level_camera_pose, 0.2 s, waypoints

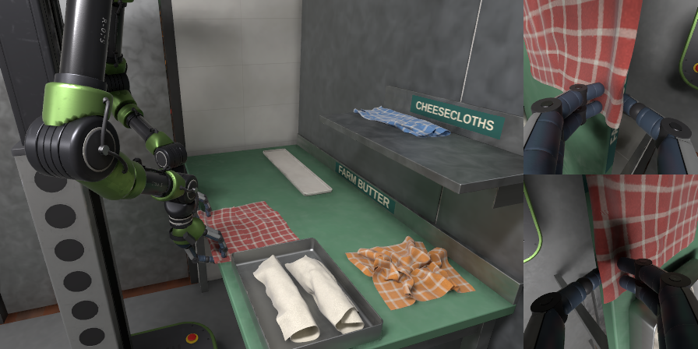R -131 587 825, 58 79 19, 75 -61 25, 14, tips 0 -15 145, 12 16 147, -12 16 147. L -204 587 1054, 58 79 19, -75 61 -25, 15, tips 0 16 146, 12 -16 147, -12 -16 147. Base. Camera 1393, 0 39 92, 100 1 0
R467647456558579519575439525014t500500500i500500500m500500500 L449647513558579519425561475015t500500500i500500500m500500500 B500500500

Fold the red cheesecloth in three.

R467646456558579519575439525005t500504500i500495500m500494500 L448646513558579519425561475006t500496500i500505500m500506500
